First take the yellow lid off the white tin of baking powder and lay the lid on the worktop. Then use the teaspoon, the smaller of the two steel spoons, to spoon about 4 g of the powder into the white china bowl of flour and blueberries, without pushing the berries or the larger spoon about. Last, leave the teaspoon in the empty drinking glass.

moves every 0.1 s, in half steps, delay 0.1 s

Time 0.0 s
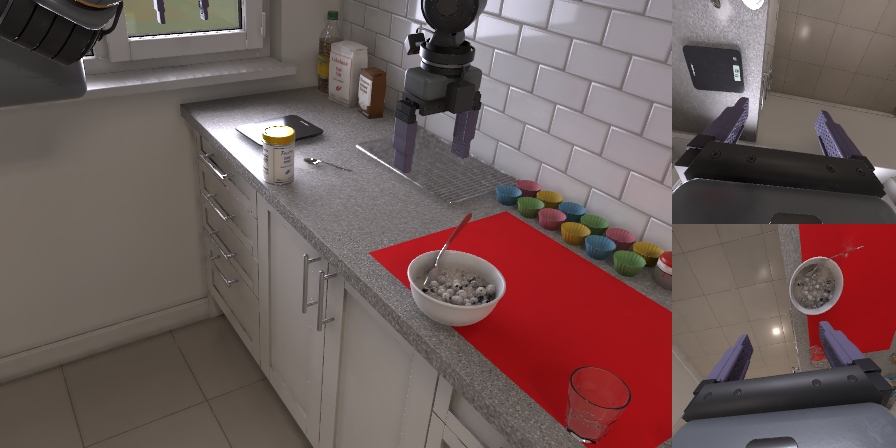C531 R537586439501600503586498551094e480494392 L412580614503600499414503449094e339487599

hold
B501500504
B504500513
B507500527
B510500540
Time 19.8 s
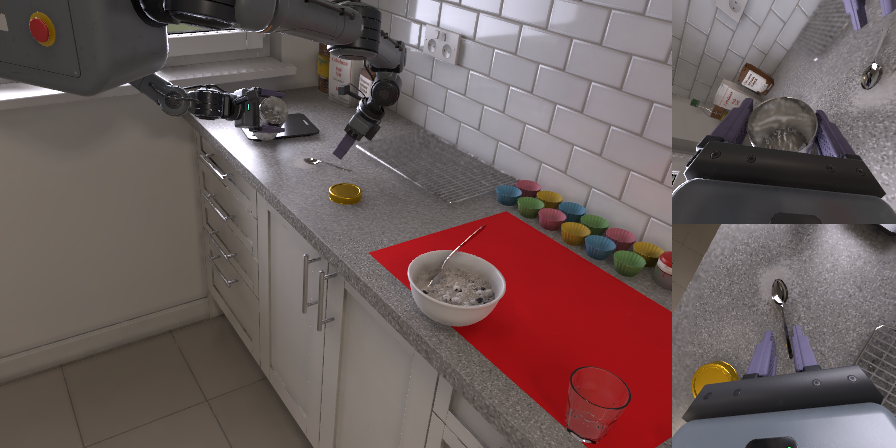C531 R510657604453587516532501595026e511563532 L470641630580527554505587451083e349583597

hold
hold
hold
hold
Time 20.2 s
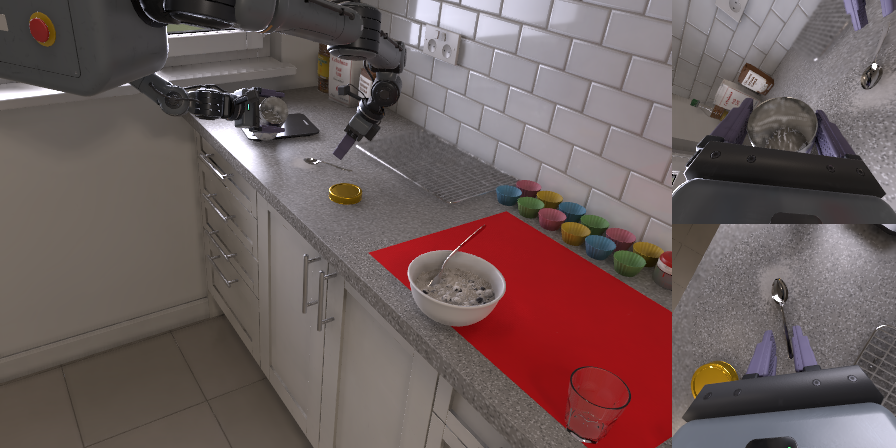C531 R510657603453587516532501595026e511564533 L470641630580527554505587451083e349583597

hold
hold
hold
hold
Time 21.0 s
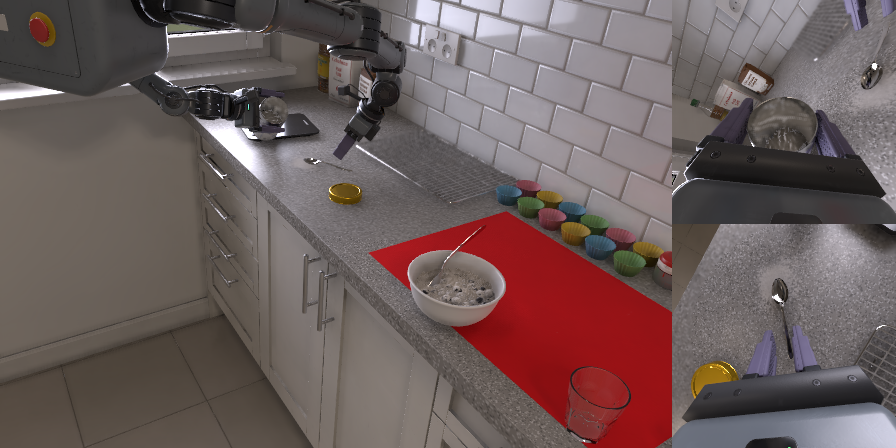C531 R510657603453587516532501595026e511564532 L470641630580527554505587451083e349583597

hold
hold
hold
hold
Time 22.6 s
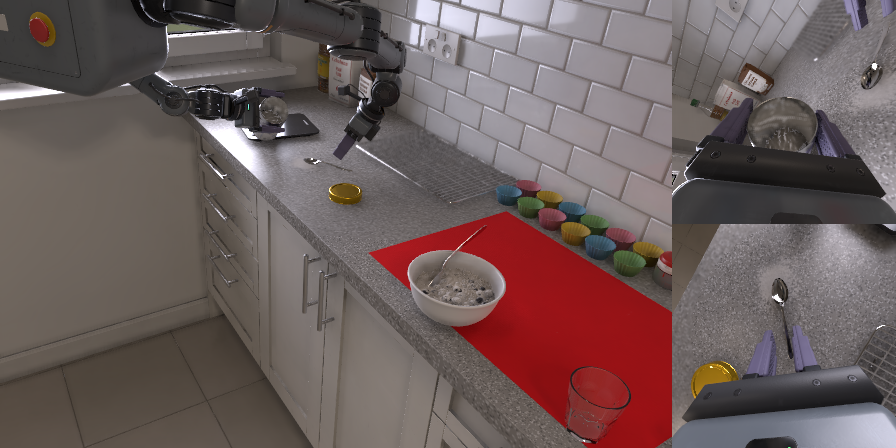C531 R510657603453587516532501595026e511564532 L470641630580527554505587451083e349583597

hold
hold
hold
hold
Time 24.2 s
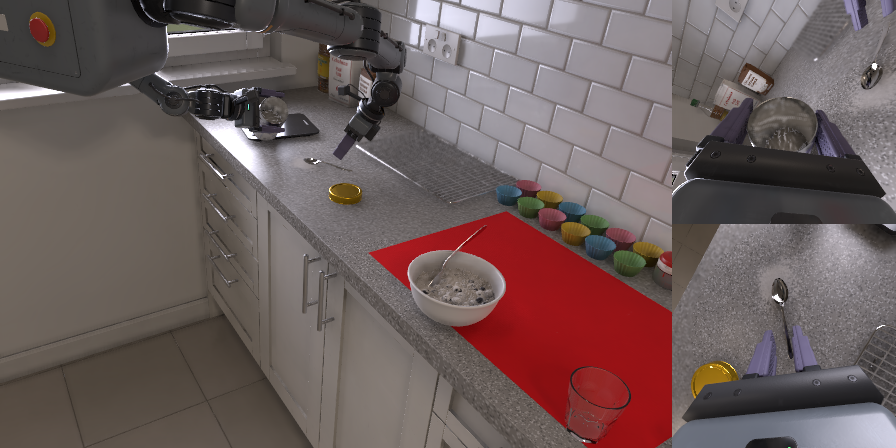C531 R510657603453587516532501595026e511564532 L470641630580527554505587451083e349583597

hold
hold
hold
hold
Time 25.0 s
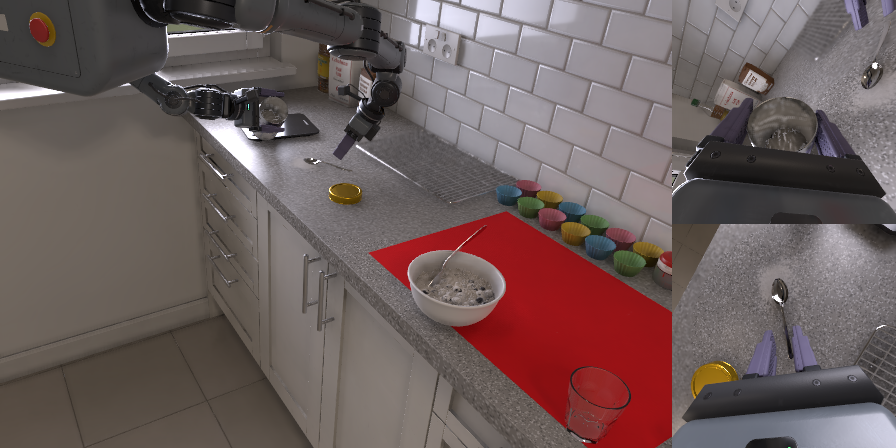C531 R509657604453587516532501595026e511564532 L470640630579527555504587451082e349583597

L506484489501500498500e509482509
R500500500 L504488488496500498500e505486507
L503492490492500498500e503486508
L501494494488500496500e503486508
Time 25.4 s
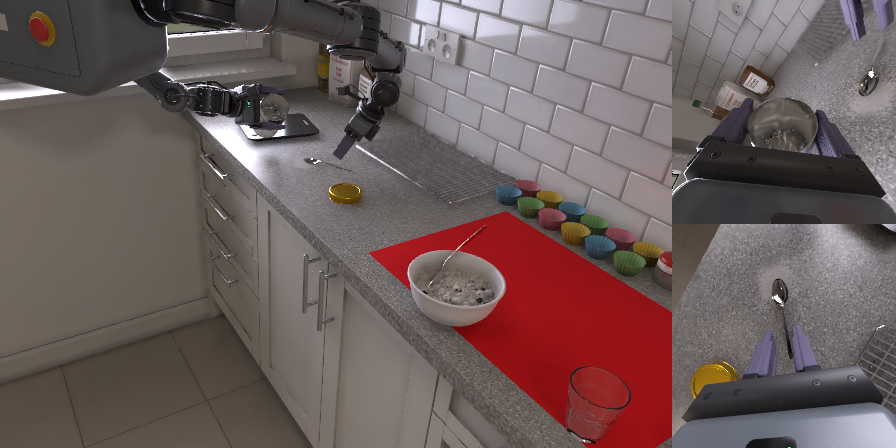C531 R509657604453587516532501595026e511564533 L471638627580527554505586449082e350579599

L501496494486500493500
L499500493480498492500
L498502490477498492500
L498500490476498490500
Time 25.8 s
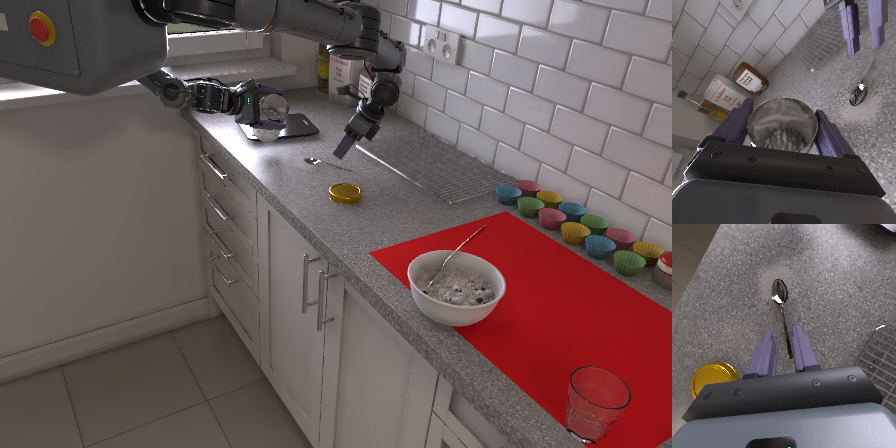C531 R509657604453587516532501595026e511563533 L471638626581530551511577437082e349578600

L498498490474498489500
L498500490475500491500
L498498490476500490500
L499498488474498489500
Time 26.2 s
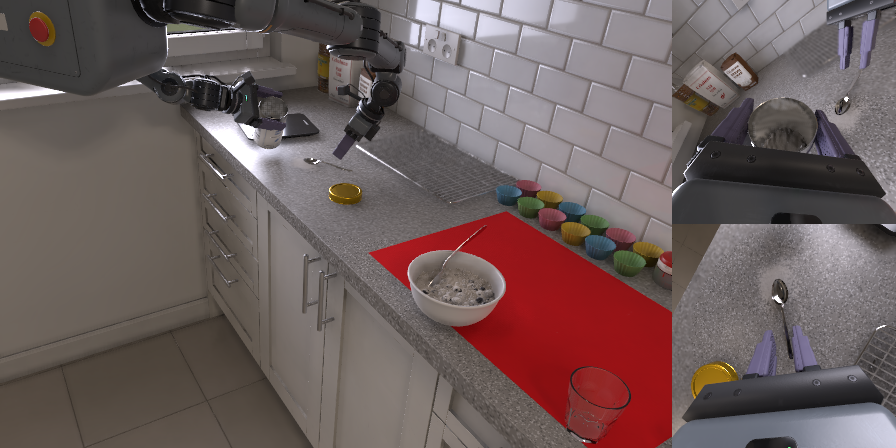C531 R509657604453587516532501595026e511563533 L470638623583533545517562424081e346579600

L500500487473498490500
L502498488474498489500
L500500487474498489500
L499500484473500490500
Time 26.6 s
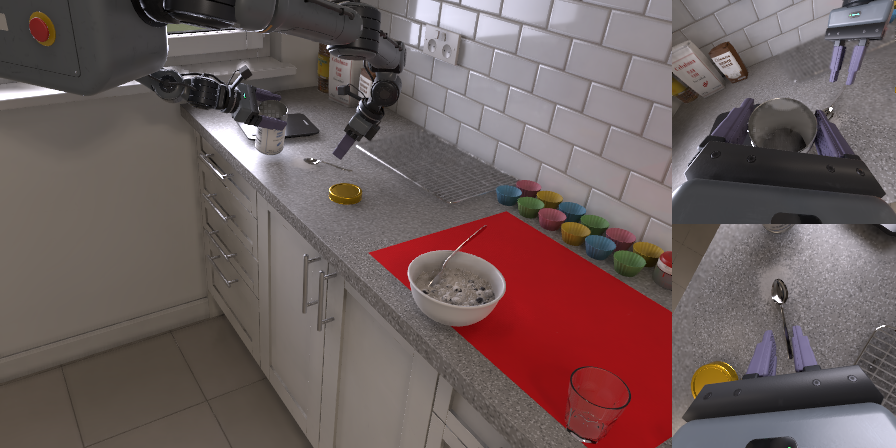C531 R509657604453587516532501595026e511563533 L470638620585534540523543413081e343580599

L500498487475498491500
L502498488476498490490
L502500483474498489500
L501500485476498490500
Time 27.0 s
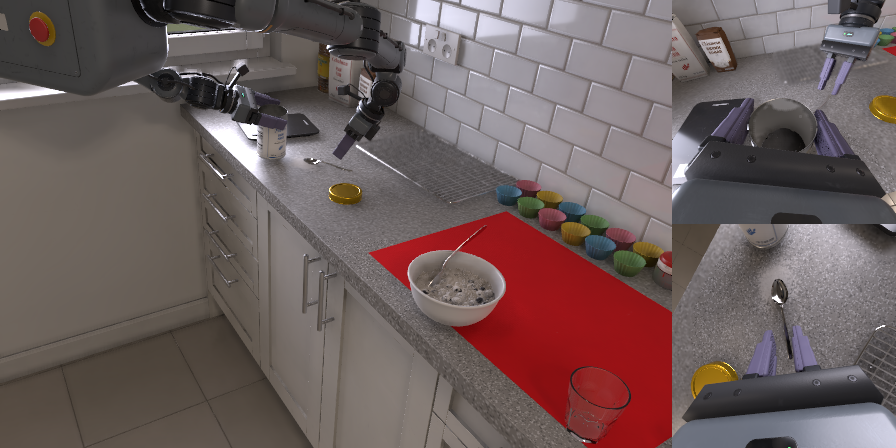C531 R509657604453587516532501595026e511563533 L471638617587535534527523406081e340582598

L499498488480500492500
L500498491481500492500
L500498491485500494500
L501498494488500496500
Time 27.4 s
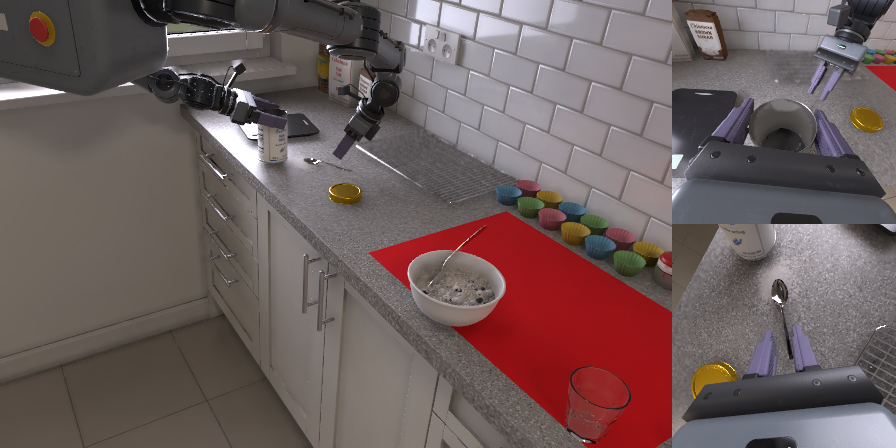C531 R509657604453587516532501595026e511563533 L471638614589534529529506404080e339584597

L502498496493498496500
hold
hold
hold
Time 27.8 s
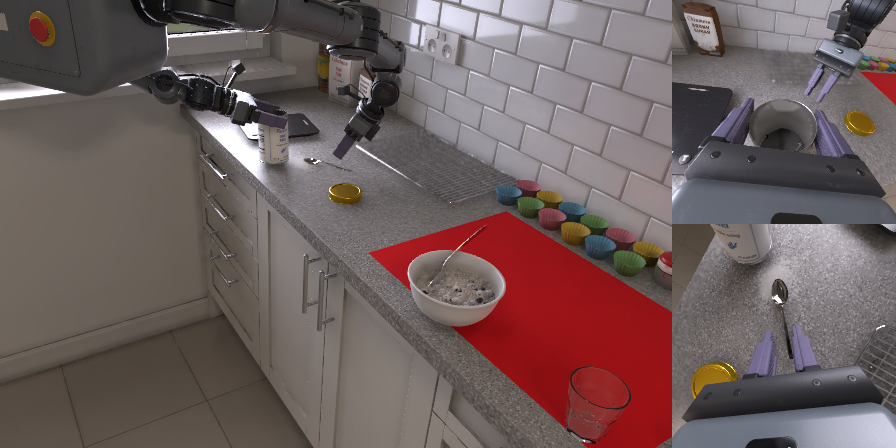C531 R509657604453587516532501595026e511563533 L471638613590534528529501404080e338585596

hold
hold
hold
hold
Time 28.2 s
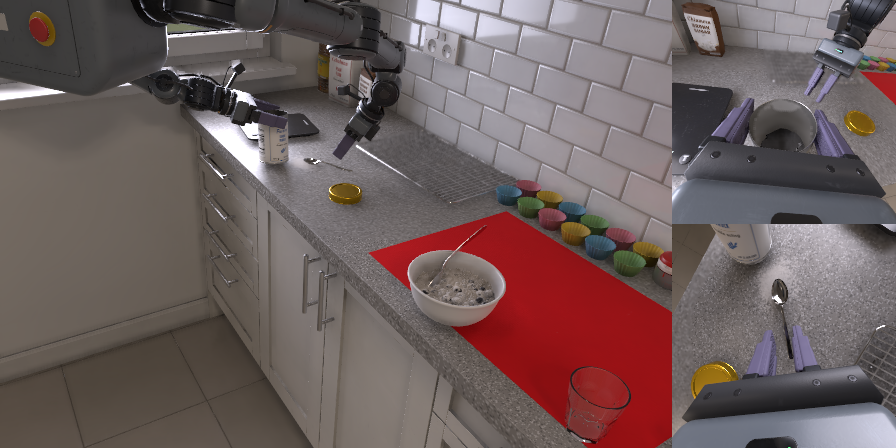C531 R509657604453587516532501595026e511563533 L471638614590534528529501404080e338585596

hold
hold
hold
hold
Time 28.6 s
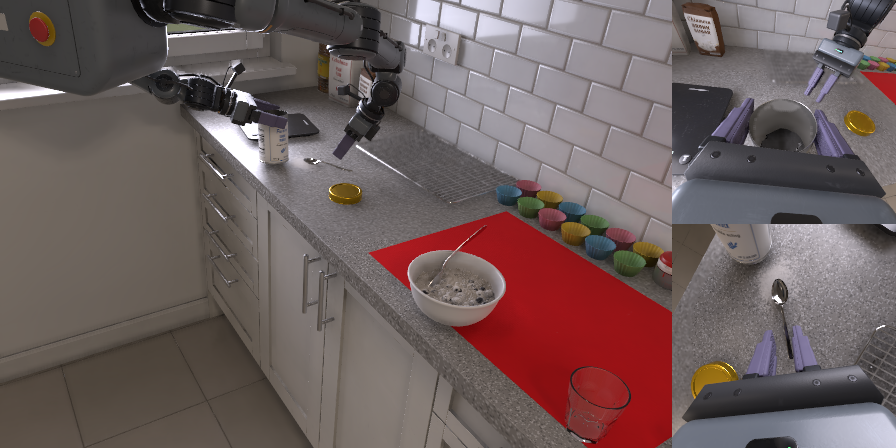C531 R509657604453587516532501595026e511563533 L471638614590534528529502404080e338585596

hold
hold
hold
hold
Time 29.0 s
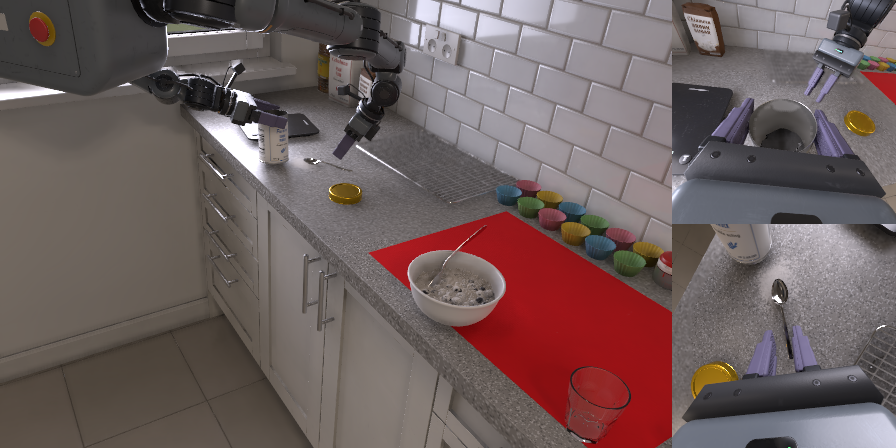C531 R509657604453587516532501595026e511563533 L471638614590534528529502404080e338585596

hold
hold
hold
hold
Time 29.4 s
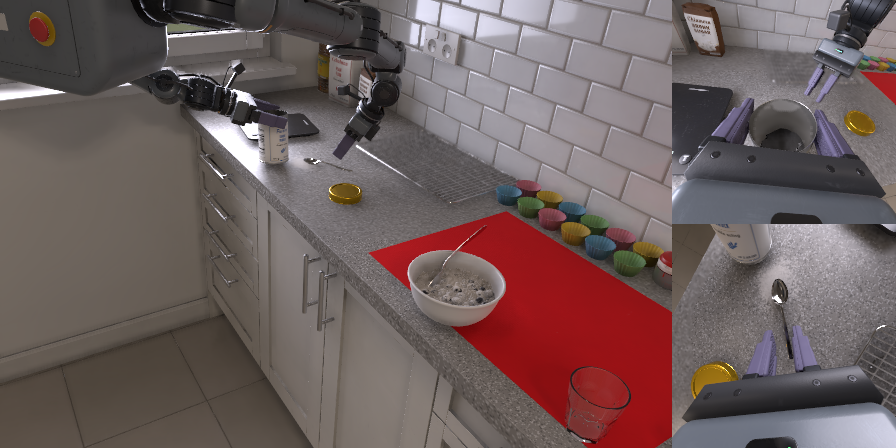C531 R509657604453587516532501595026e511563533 L471638614590534528529502404080e338585596

hold
hold
hold
hold
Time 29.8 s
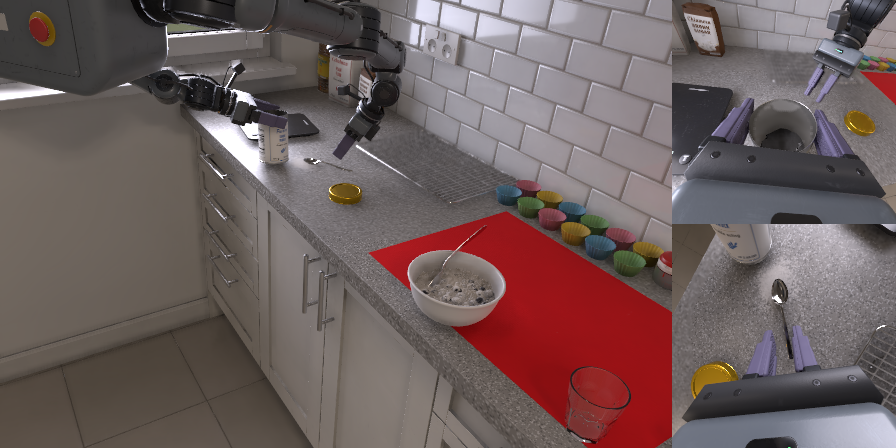C531 R509657604453587516532501595026e511563533 L471638614590534528529502404080e338585596

hold
hold
hold
hold
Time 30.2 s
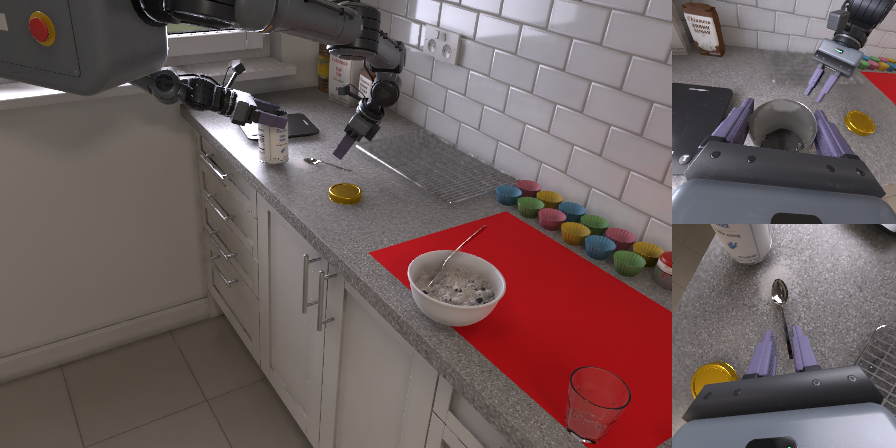C531 R509657604453587516532501595026e511563533 L471638614590534528529502404080e338585596

hold
hold
hold
hold
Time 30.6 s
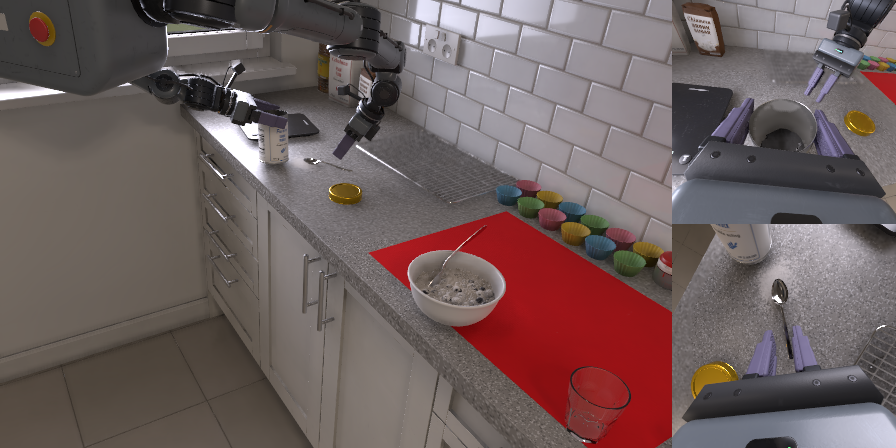C531 R509657604453587516532501595026e511563533 L471638614590534528529502404080e338585596

hold
hold
hold
hold
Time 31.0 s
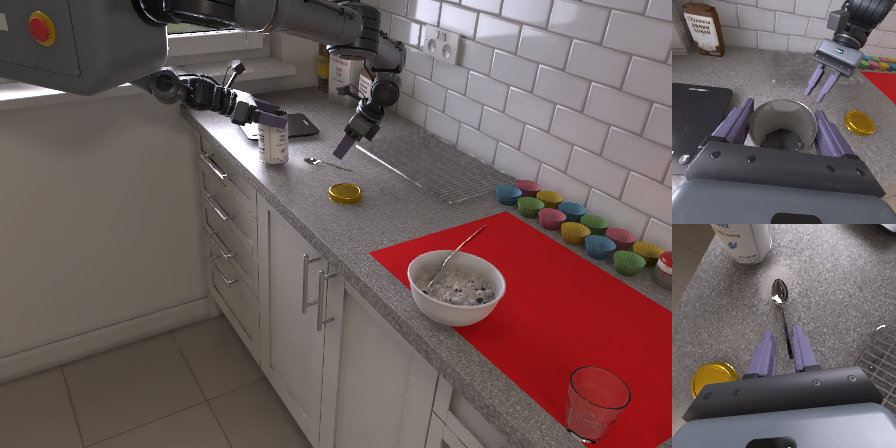C531 R509657604453587516532501595026e511563533 L471638614590534528529502404080e338585596

hold
hold
hold
hold
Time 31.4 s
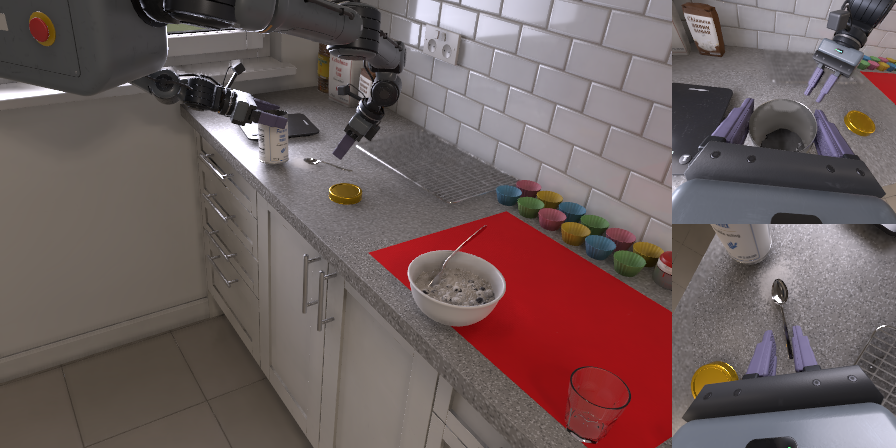C531 R509657604453587516532501595026e511563533 L471638614590534528529502404080e338585596

hold
hold
hold
hold
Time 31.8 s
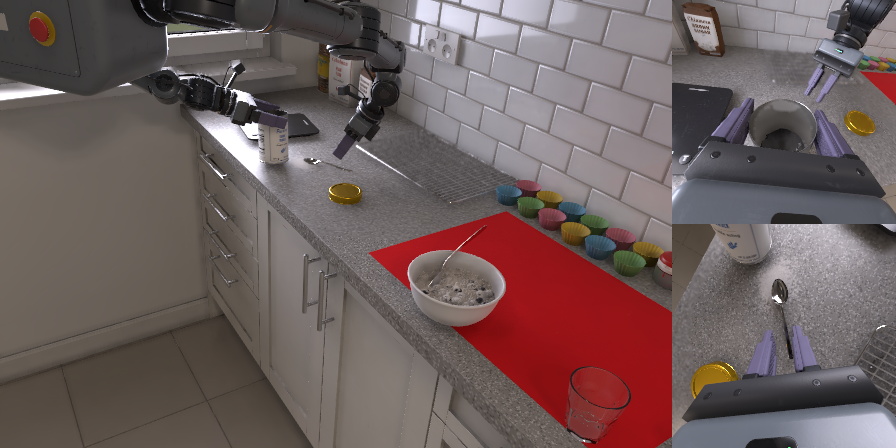C531 R509657604453587516532501595026e511563533 L471638614590534528529502404080e338585596

hold
hold
hold
hold
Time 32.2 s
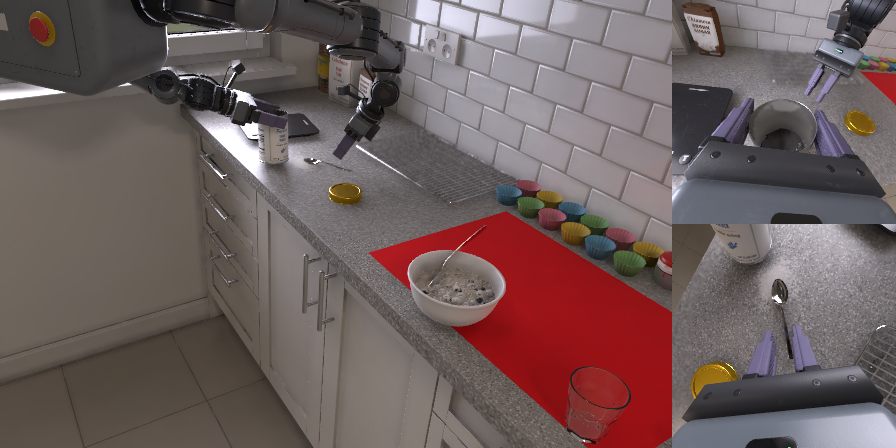C531 R509657604453587516532501595026e511563533 L471638614590534528529502404080e338585596

hold
hold
hold
L498500499502500501500
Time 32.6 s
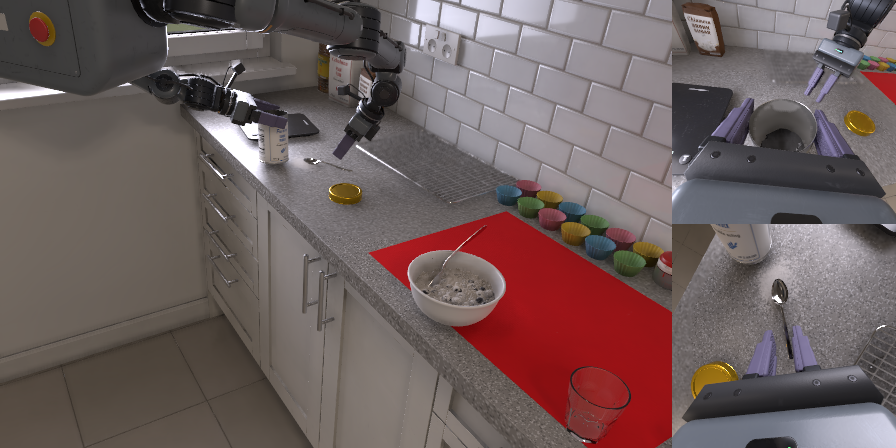C531 R509657604453587516532501595026e511563533 L471638614590534528529502404080e338585596

L498500499506500501500
L500502500509500500500
L501504498511500501500
L499504497511500501500
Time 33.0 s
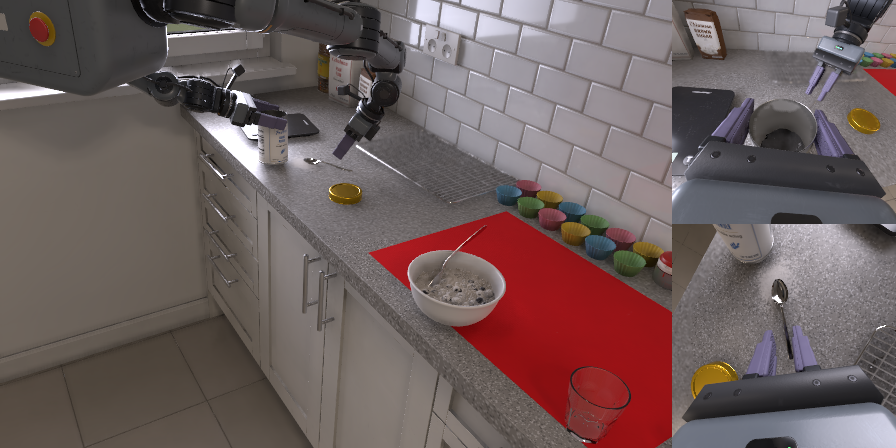C531 R509657604453587516532501595026e511563533 L471639613590533530529508405080e339586596

L499502497510500503500
L500504500506500501500
L502504501
L500508500502500501500
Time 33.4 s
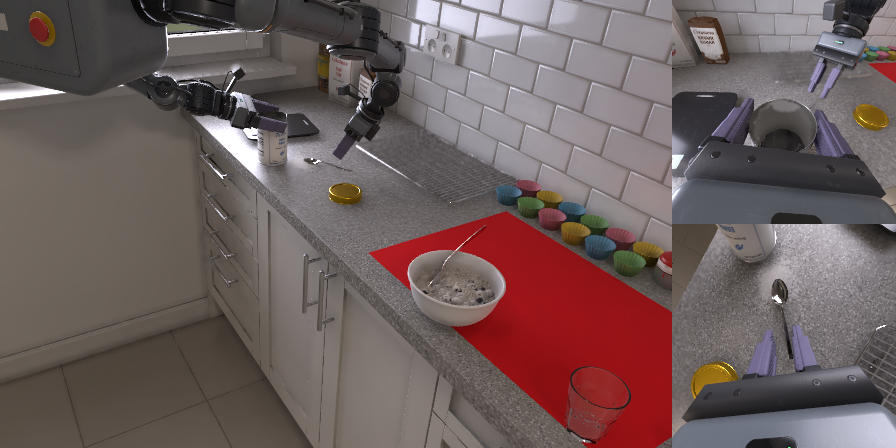C531 R509657604453587516532501595026e511563533 L471640613589532532529513405080e339586596

L500506500
hold
L500504500500500500514
hold
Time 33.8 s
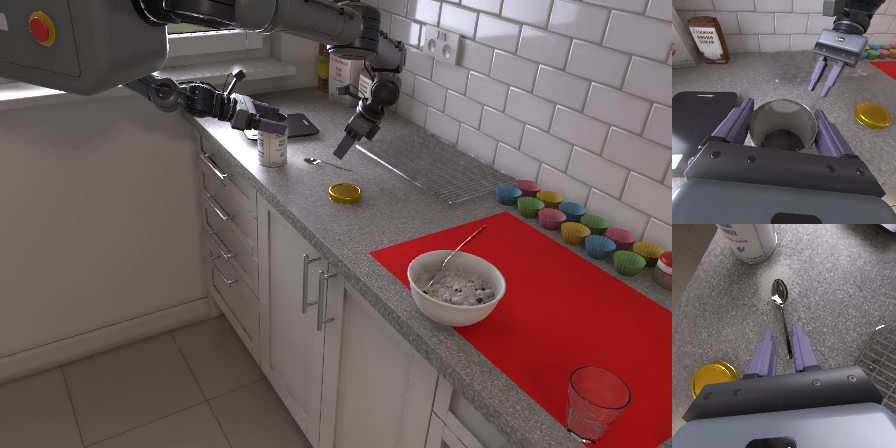C531 R510657604453587516532501595026e511563533 L471640613589532532529514405080e340586595

hold
hold
hold
hold
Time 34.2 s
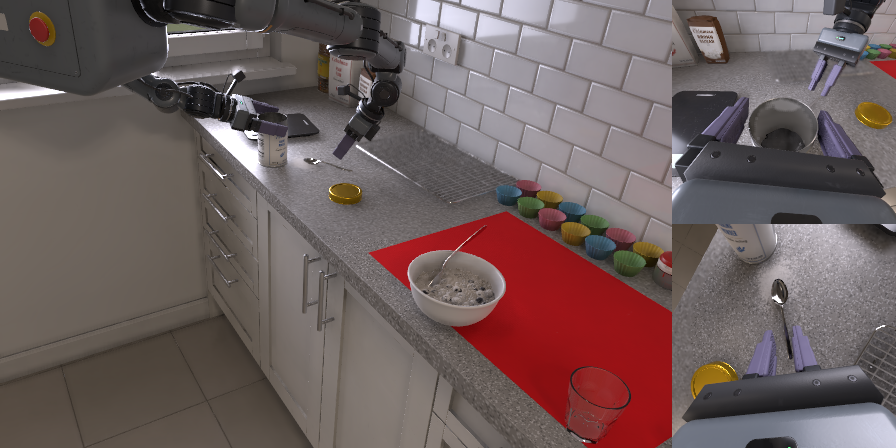C531 R509657604453587516532501595026e511564533 L471641613589532532529514405094e340587595

hold
hold
hold
hold
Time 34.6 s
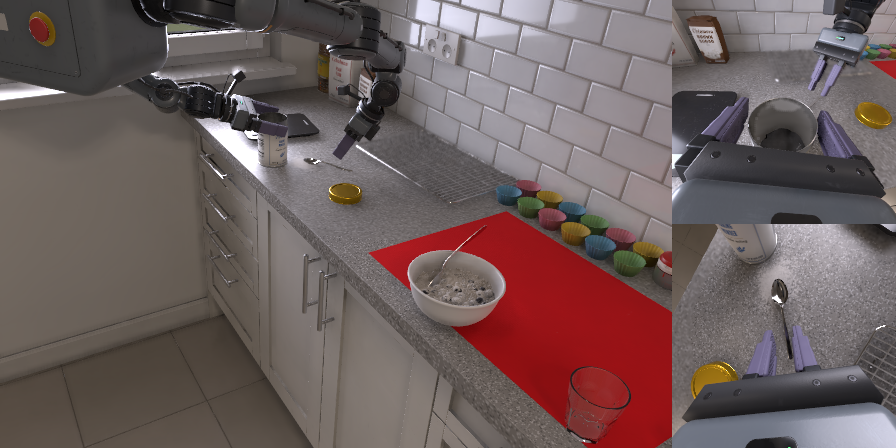C531 R509657604453587516532501595026e511563533 L471641613589532532529514405094e340587595

hold
hold
hold
hold
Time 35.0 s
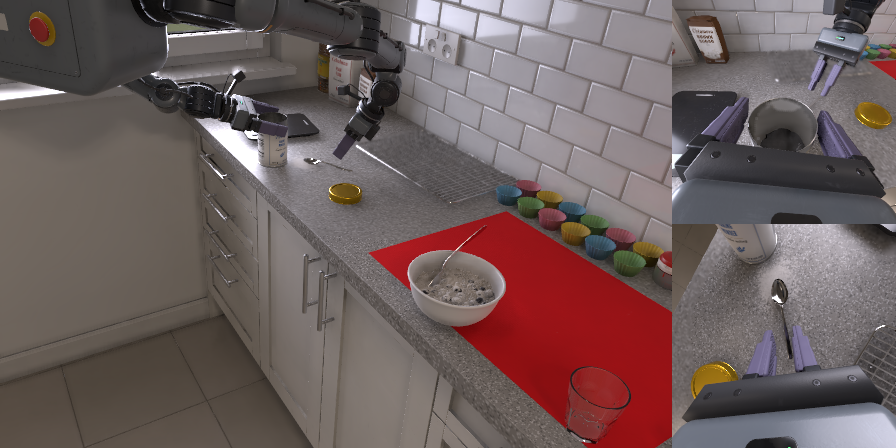C531 R509657604453587516532501595026e511563533 L471641613589532532529514405094e340587595

hold
hold
hold
hold
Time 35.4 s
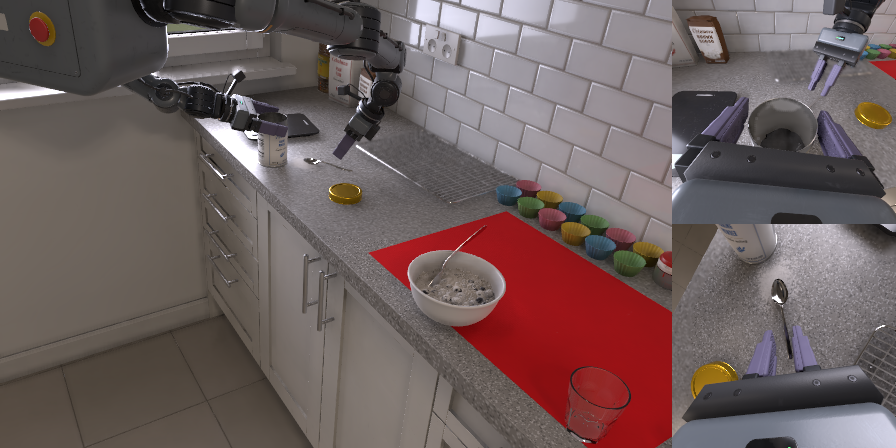C531 R509657604453587516532501595026e511563533 L471641613589532532529514405094e340587595

L500502500
L500508500497502494500
L500514500494502490500
L497522501492502485500
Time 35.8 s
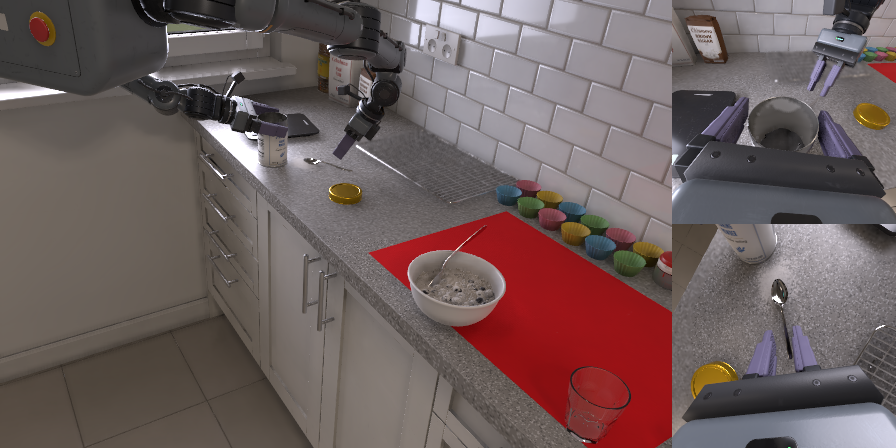C531 R509657604453587516532501595026e511563533 L471643613591529531529510405094e340588594

L500528500491502482500
L498534499494500486500
L501536498497500489500
L500540500497500494500
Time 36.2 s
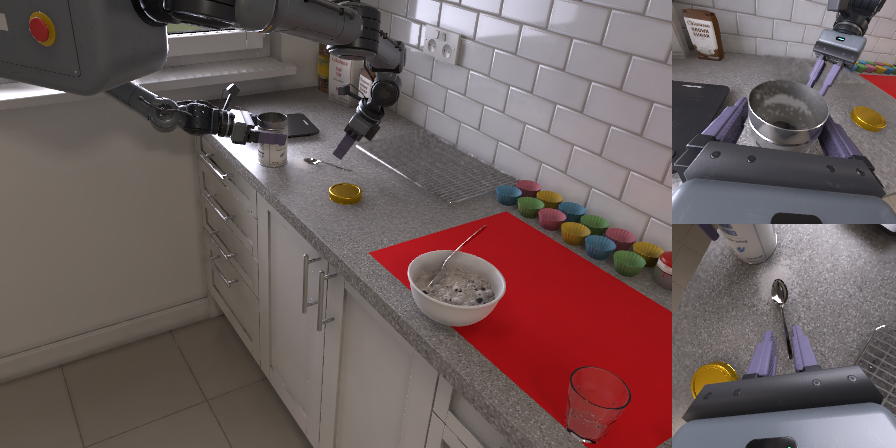C531 R509657604453587516532501595026e511563533 L471649613593521529529503404094e341593590

L500540500497500496500
L500536500497500496500
L500530500497500496500
L500518500
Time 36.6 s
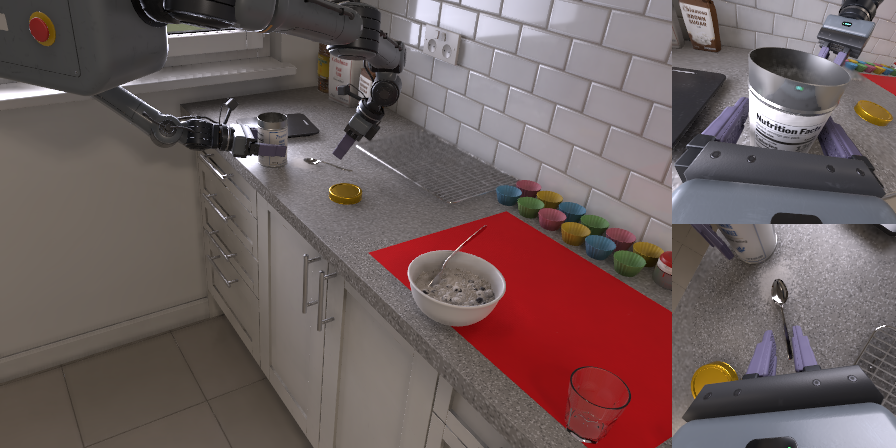C531 R509657604453587516532501595026e511563533 L471657613594518528529500404094e345598585

hold
hold
L499500502500500500460
L499500502500500500460
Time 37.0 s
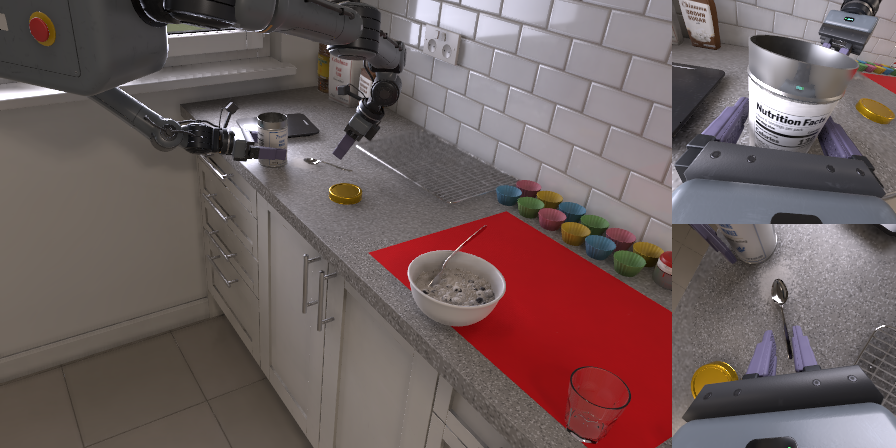C531 R509657604453587516532501595026e511563533 L471658613594518528529500404094e346600584

L500500500500500500460
hold
hold
L500500500500500500460
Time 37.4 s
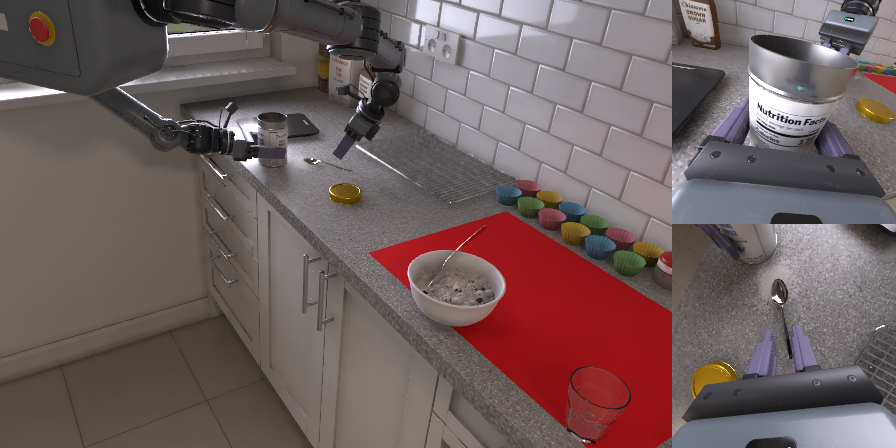C531 R509657604453587516532501595026e511563533 L471658613594518528529500404081e346600584

L500500500500500500490
L500500500500500500490
L500500500500500500490
hold
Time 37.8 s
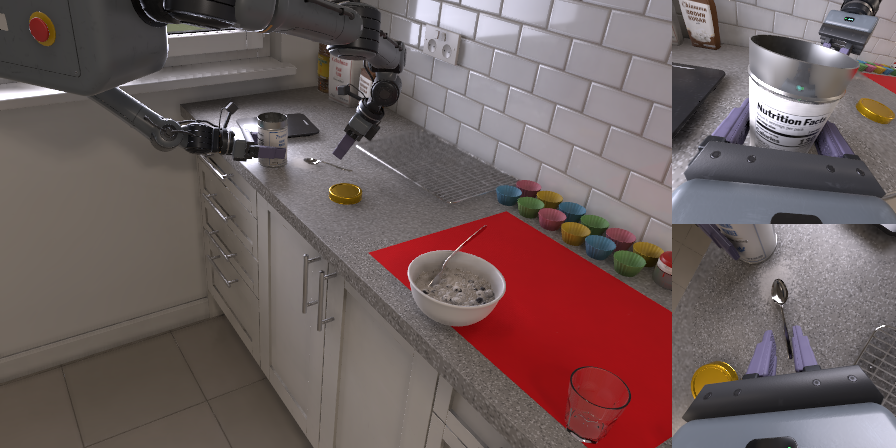C531 R509657604453587516532501595026e511563533 L471658613594518528529500404081e346600584

hold
hold
hold
hold
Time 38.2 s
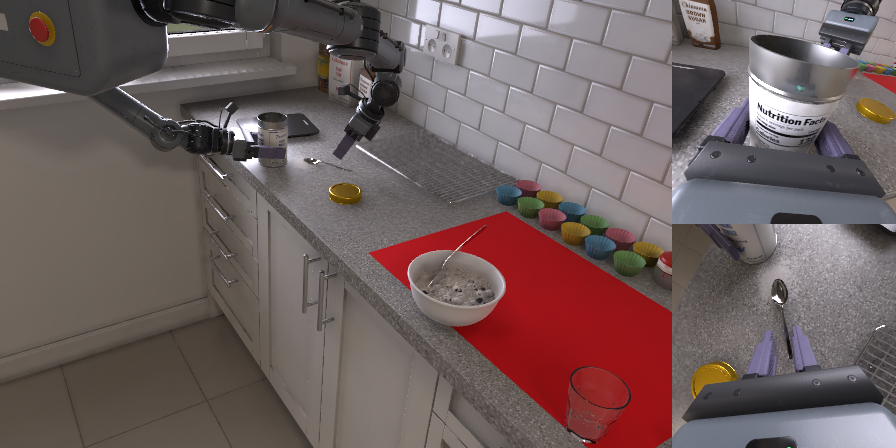C531 R509657604453587516532501595026e511563533 L471658613594518528529500404081e346600584

hold
hold
hold
hold
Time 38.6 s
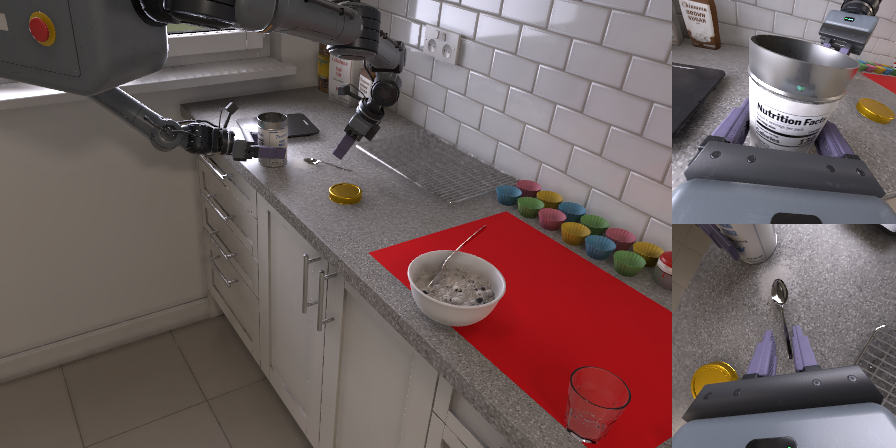C531 R509657604453587516532501595026e511563533 L471658613594518528529500404081e346600584

hold
hold
hold
hold
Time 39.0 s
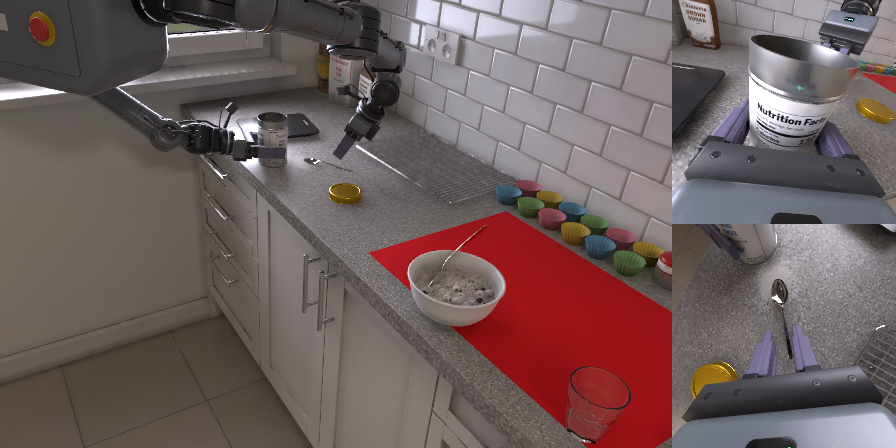C531 R509657604453587516532501595026e511563533 L471658613594518528529500404081e346600584

hold
hold
hold
hold
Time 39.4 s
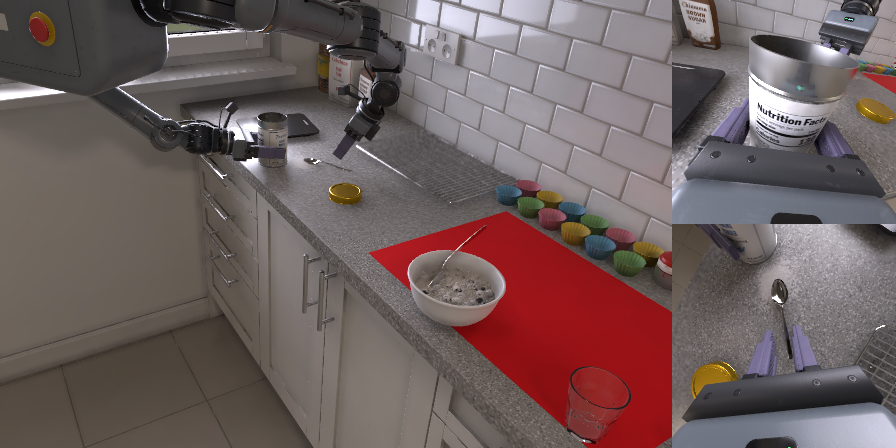C531 R509657604453587516532501595026e511563533 L471658613594518528529500404081e346600584

hold
hold
hold
hold
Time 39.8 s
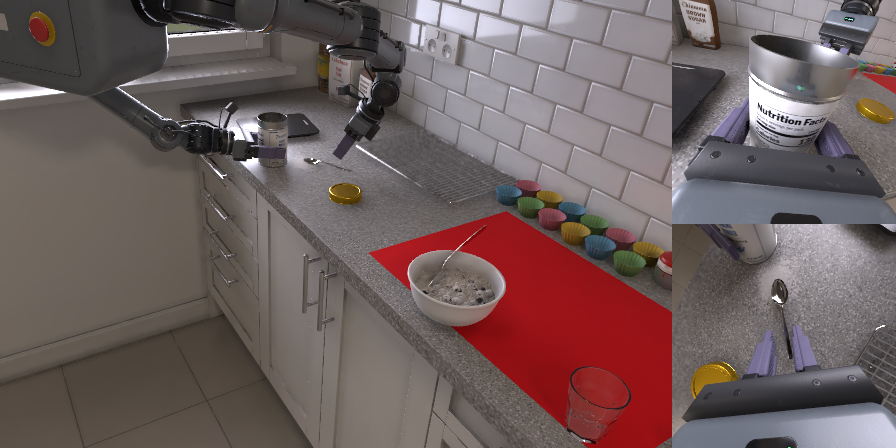C531 R509657604453587516532501595026e511563533 L471658613594518528529500404081e346600584

hold
hold
hold
hold
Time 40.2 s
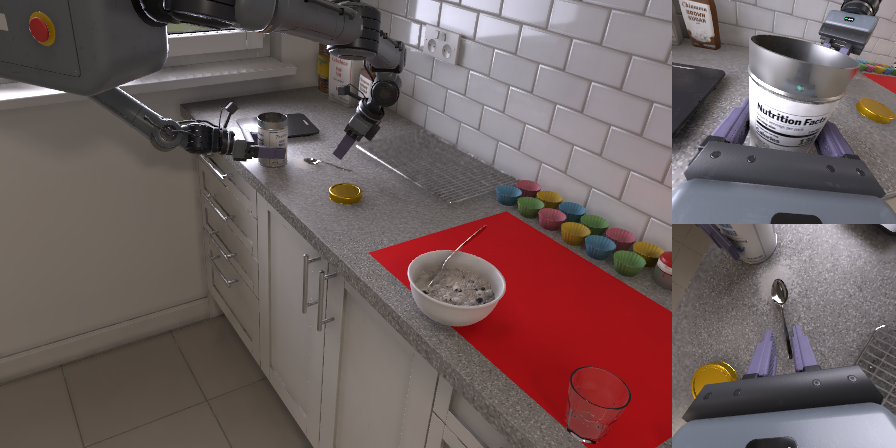C531 R509657604453587516532501595026e511563533 L471658613594518528529500404081e346600584

hold
hold
hold
hold
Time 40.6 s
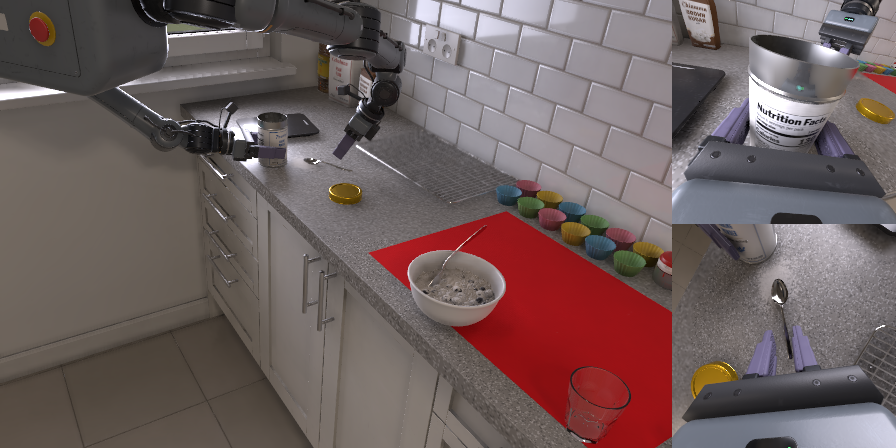C531 R509657604453587516532501595026e511563533 L471658613594518528529500404081e346600584

hold
hold
hold
hold
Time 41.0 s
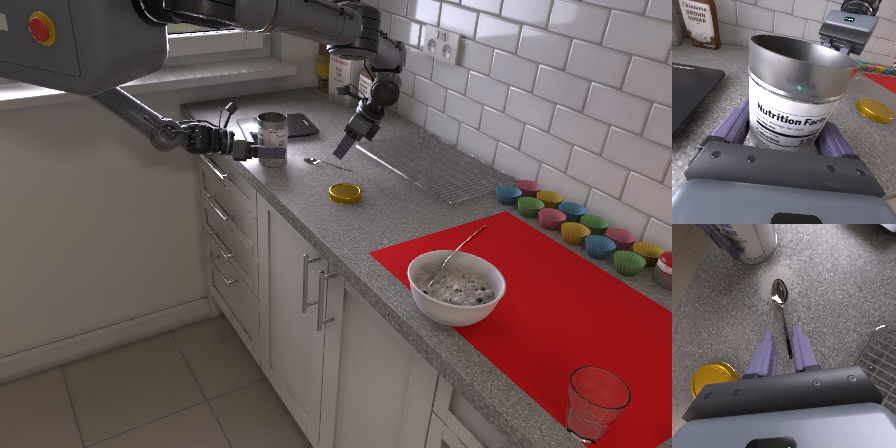C531 R509657604453587516532501595026e511563533 L471658613594518528529500404081e346600584

hold
hold
hold
hold
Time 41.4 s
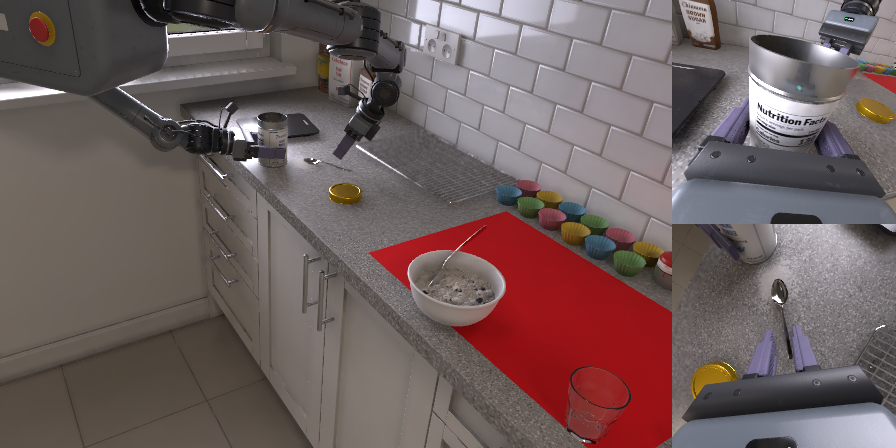C531 R509657604453587516532501595026e511563533 L471658613594518528529500404081e346600584

hold
hold
hold
hold
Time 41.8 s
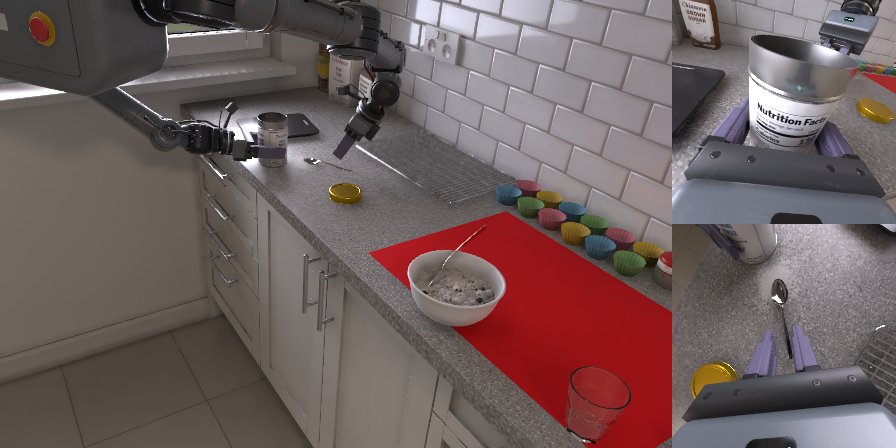C531 R509657604453587516532501595026e511563533 L471658613594518528529500404081e346600584

hold
hold
hold
hold
